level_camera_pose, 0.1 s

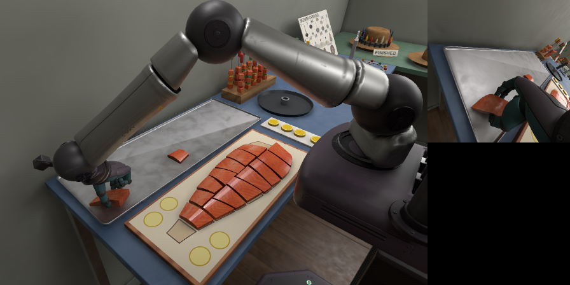R -259 545 524, 0 100 0, 11 0 99, 41, tips 15 16 124, 23 72 125, 6 72 125, -10 41 61, -21 40 55. Base. Camera 571, 1 57 82, 100 -2 0
R435636381500600500511500599041t500500500i500500500m500500500r500500500l500500500 B500500500

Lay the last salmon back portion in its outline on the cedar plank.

R437628382500600500512500599026t500506499i500497500m500497499
